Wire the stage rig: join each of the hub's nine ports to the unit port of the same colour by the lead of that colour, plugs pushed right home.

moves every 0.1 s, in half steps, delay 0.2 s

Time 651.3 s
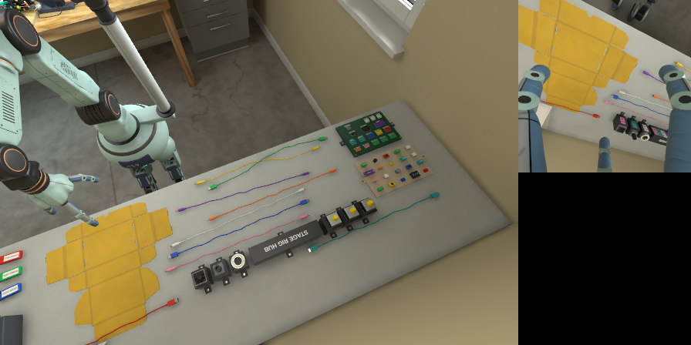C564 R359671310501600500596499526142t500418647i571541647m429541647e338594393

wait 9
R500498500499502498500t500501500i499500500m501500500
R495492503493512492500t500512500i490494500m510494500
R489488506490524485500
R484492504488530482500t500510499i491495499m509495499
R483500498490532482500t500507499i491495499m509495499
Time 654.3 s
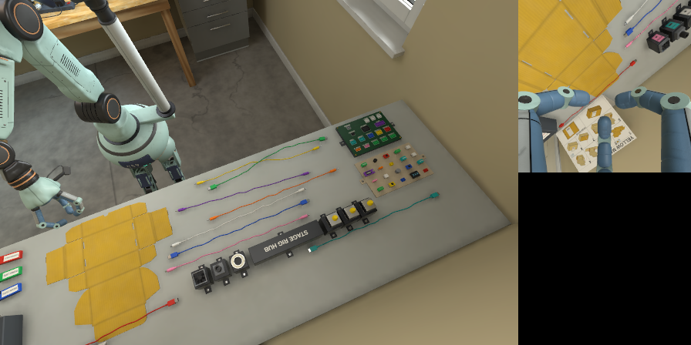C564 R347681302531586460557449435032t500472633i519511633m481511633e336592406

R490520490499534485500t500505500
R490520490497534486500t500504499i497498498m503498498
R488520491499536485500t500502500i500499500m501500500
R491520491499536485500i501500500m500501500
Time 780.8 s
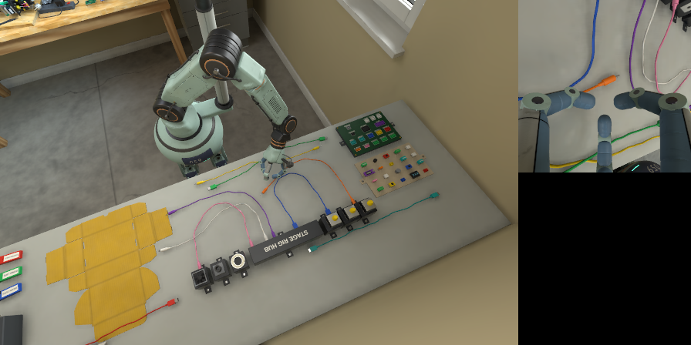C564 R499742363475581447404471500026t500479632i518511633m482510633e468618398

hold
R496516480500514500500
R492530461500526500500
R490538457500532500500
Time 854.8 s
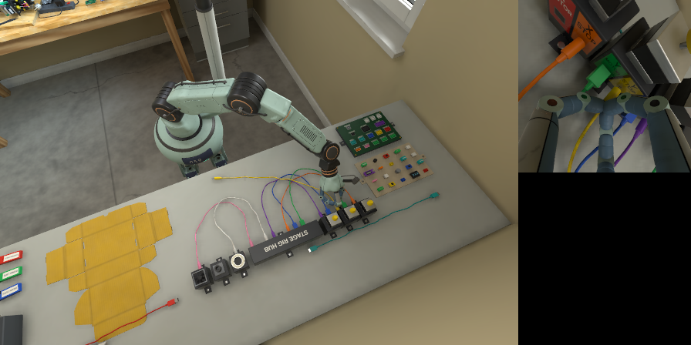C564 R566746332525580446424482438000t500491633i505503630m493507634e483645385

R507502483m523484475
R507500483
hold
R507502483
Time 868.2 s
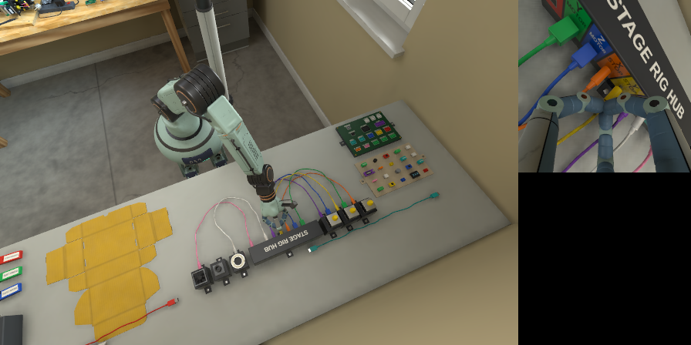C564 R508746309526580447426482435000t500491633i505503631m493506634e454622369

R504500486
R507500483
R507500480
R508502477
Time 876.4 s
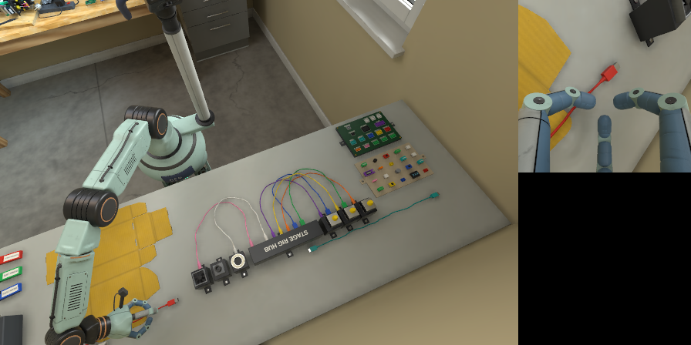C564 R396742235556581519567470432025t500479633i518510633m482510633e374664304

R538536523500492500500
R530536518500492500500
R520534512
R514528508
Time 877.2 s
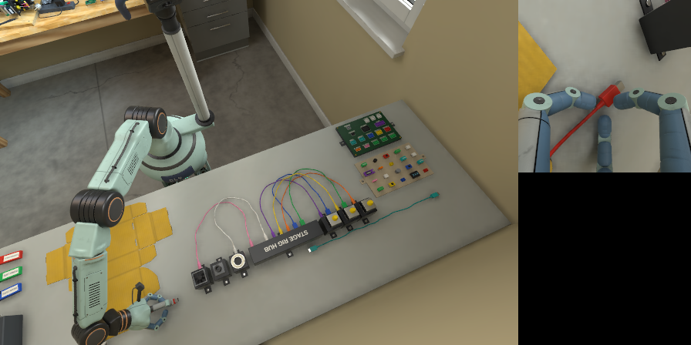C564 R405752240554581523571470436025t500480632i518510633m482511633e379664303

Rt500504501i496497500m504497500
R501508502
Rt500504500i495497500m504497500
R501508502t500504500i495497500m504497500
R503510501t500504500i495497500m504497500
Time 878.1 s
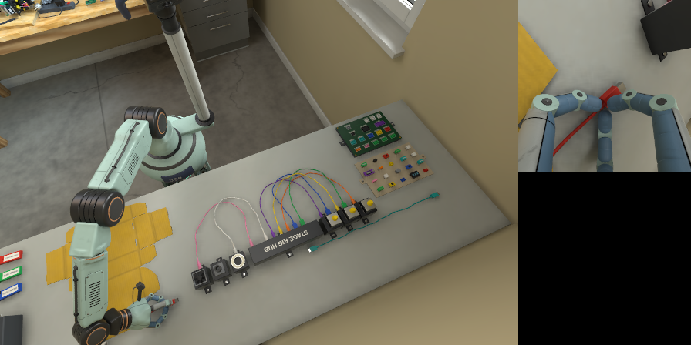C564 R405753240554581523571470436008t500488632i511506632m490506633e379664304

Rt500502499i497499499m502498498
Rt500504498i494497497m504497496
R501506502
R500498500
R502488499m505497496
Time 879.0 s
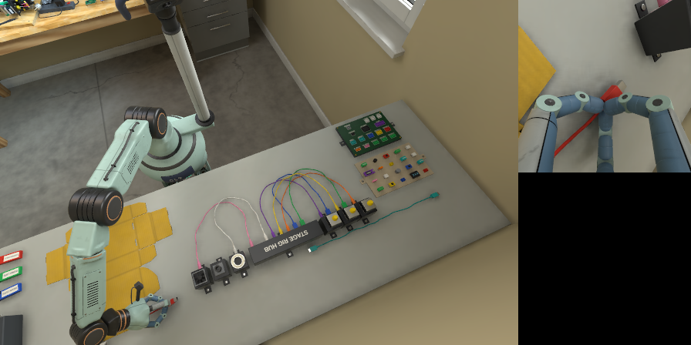C564 R405749240554581523571470436002t500490632i507503630m493506633e379662304

R500498500t500506496i495498497m509493493
Rt500507495i494497496m510493492
hold
Rt500508494i493496495m511492490
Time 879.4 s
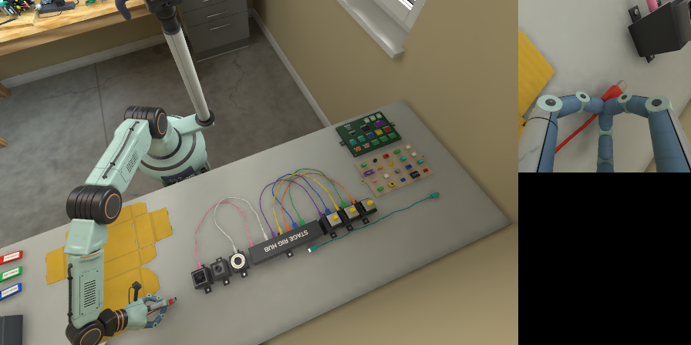C564 R405746241554581523571470436001t500491633i506503630m493506633e379659305

hold
R500496500t500509493i492496494m513491489
R500476500
R499454503t500510493i491495493m514490488
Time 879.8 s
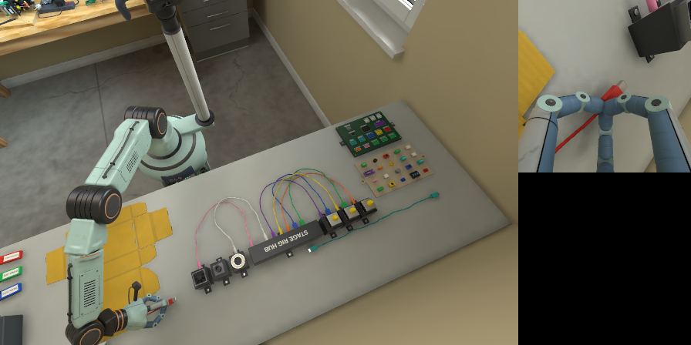C564 R405746241554581523571470436001t500491632i506503629m493506633e379659305

R494438510501500502500
R490424519t500511492i489494492m515490487
R486414528t500512491i489494491m516489486
R483408535499498503500
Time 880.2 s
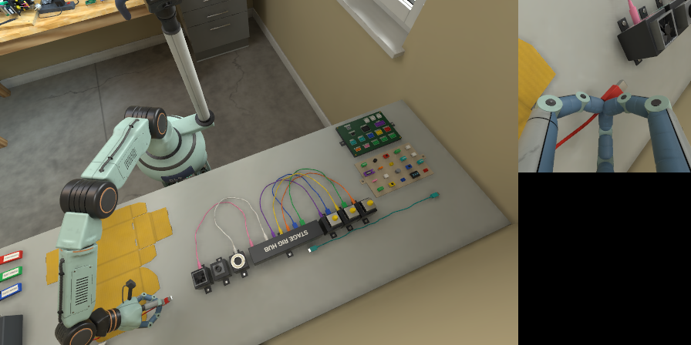C564 R404736242554581523571471436001t500491633i506503630m493506633e379653307

R481406540t500513490i487493490m517488484
R480404543499500503500t500514490i487493489m518488483
R478406544t500514489i486493488m519488482
R478410546501500502500t500515488i485492487m519487481
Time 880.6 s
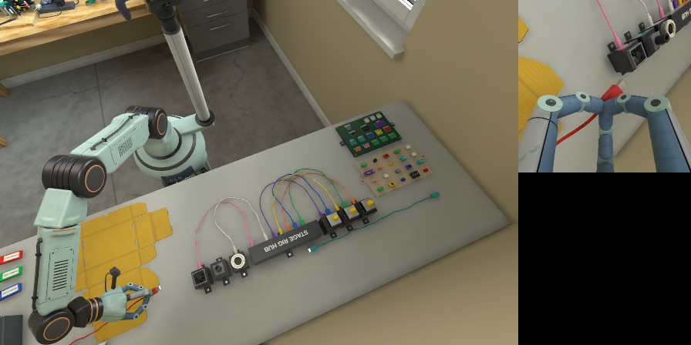C564 R400715250552582522572471437000t500491633i506503630m493506633e379636315

R478412551m520487480
R478416555501500502500t500516488i484491486m520486480
R477420563t500516487i484491485m521486479
R477426570499498503500t500517487i483491485m521485478
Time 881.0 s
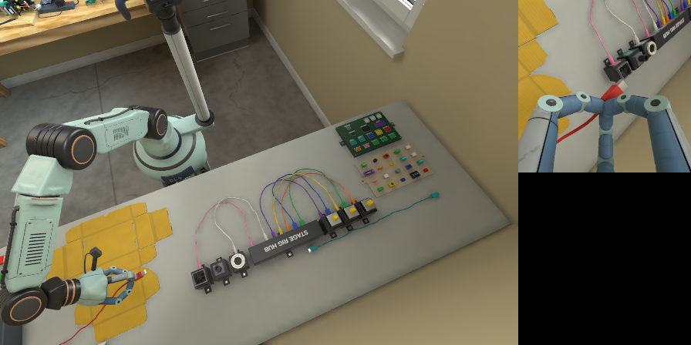C564 R395696261552583521572472436000t500491633i505503630m493506634e378621327

R477432574t500517486i482490484m522485477
R477436579501500502500
R478442585501500502500
R478448589i482490483m523485476
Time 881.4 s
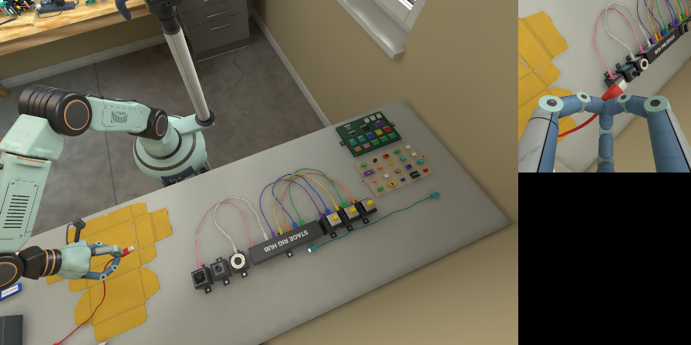C564 R390680276550584520572472437000t500491633i505503630m493506634e379608343

R479452591502500504500
R479456591t500518485
R479460591501498502500
R478462594499498503500
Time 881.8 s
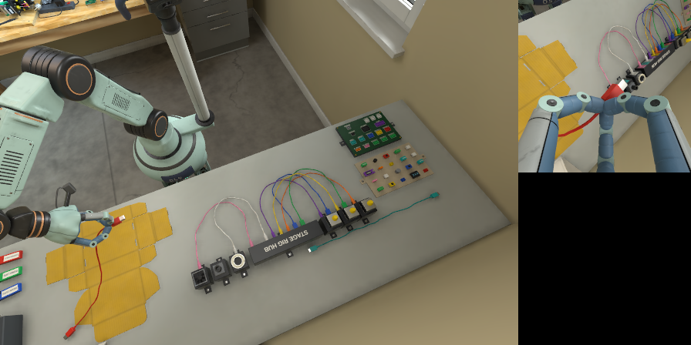C564 R385669296549585520572473436000t500491633i506503630m494506634e382598361

R479462596
R478462594502500504500m523484475
R479466587
R481468579
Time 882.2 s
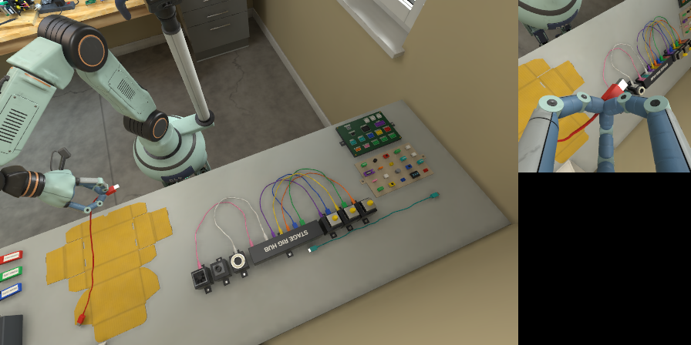C564 R381660316548586519573473437000t500491633i506503630m494506634e388593380

R485474568501498502500
R489480554
R493488529
Rt500516487i483491485m521485478
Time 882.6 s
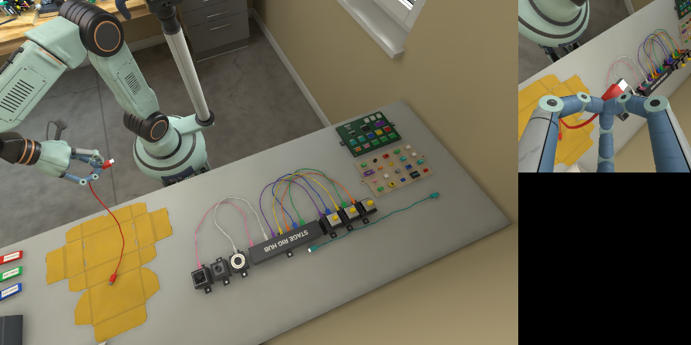C564 R377654333547587519573474437000t500491633i506503630m494506634e395592392

Rt500513490i487493489m517487483
hold
hold
hold
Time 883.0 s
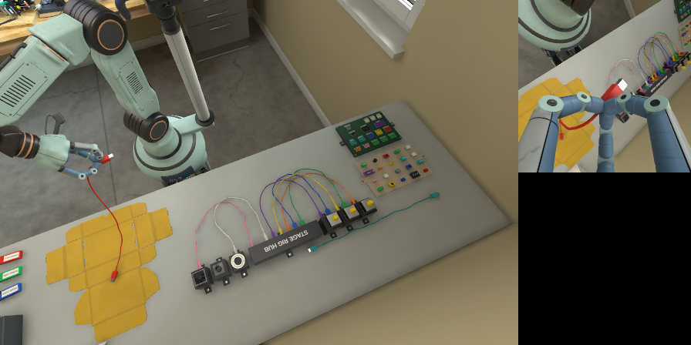C564 R377653335546586519573475437000t500491633i506503631m494506634e397593394

B500502500
B500504500
B500506500
B499509500
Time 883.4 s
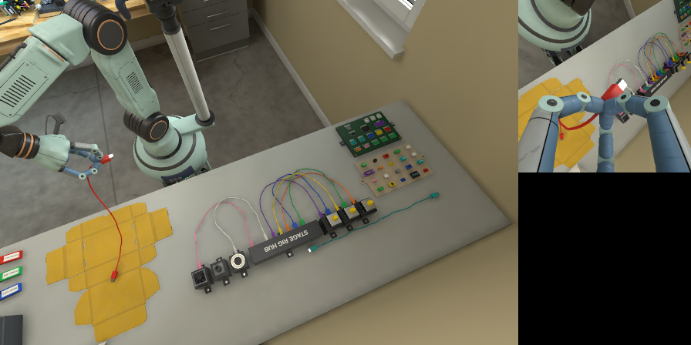C564 R377653335546586520573475437000t500491633i506503631m494506634e397593394

B499511500
B500513500
B500515500
B499518500
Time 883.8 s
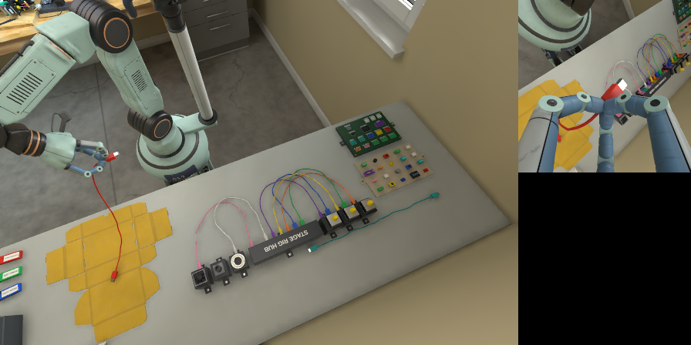C564 R381653337546586519573475437000t500491633i506503631m494506634e400593396

B499520500
B499522500
B500524500
B500526500
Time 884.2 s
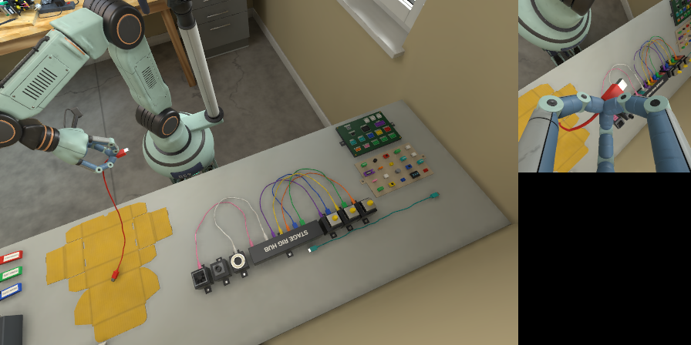C564 R388653340546586519573475437000t500491633i506503631m494506634e407593399

B499528500
B499530500
B499531500
B499532500
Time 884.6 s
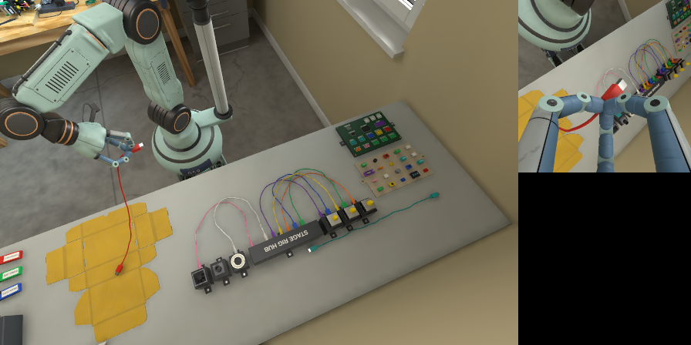C564 R399653345546586520573475437000t500491633i506503631m494506634e417593403

B499533500
B499535500
B499536500
B499538500
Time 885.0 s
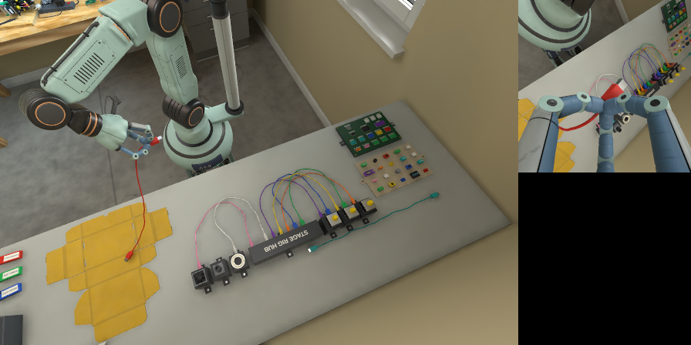C564 R412653350546586520573475437000t500491633i506503631m494506634e430593409

B499538500
B499539500
B498540500
B498540500
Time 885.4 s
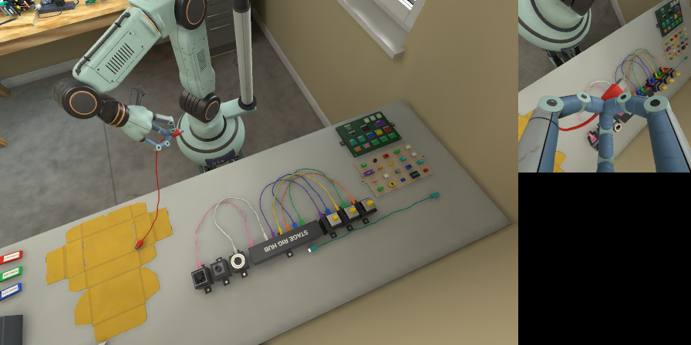C564 R427653357546586520573475437000t500491633i506503631m494506634e445593416

B499539500
B499540500
B499540500
B499539500
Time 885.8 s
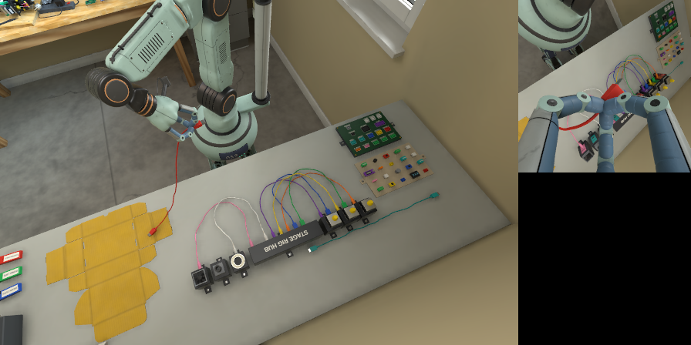C564 R443653364546586519573475437000t500491633i506503631m494506634e461593423

B499539500
B499539500
B499539500
B499538500
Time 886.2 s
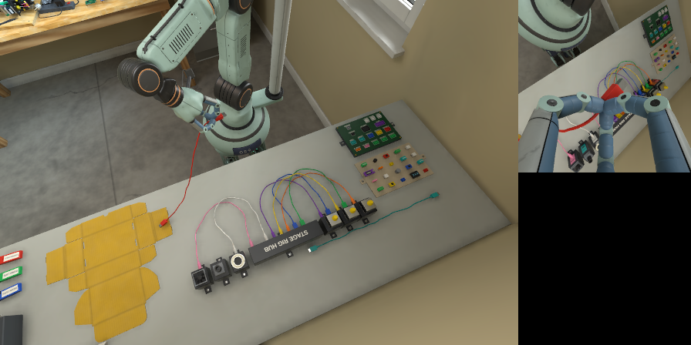C564 R459653371546586520573475437000t500491633i506503631m494506634e477593430

B499536500
B499536500
B499535500
B499533500
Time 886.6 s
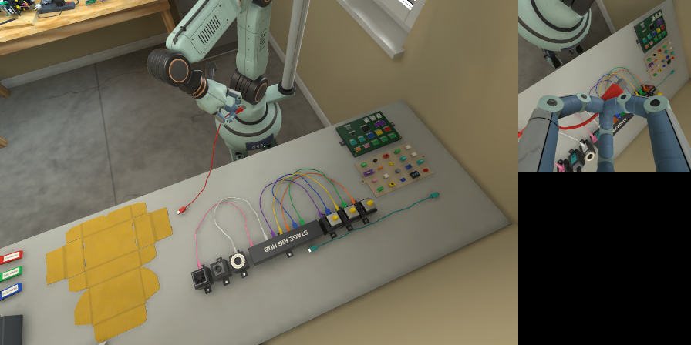C564 R476653379546586520573475437000t500491633i506503631m494506634e496593438

B499532500
B499530500
B499529500
B499527500
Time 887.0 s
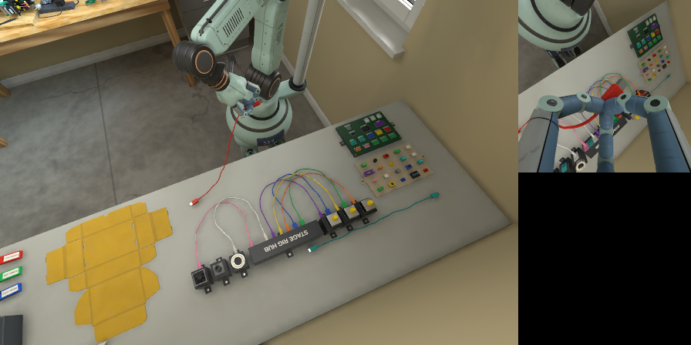C564 R487653384546586520573475437000t500491633i506503631m494506634e505593442

B499525500
B499523500
B499521500
B499519500
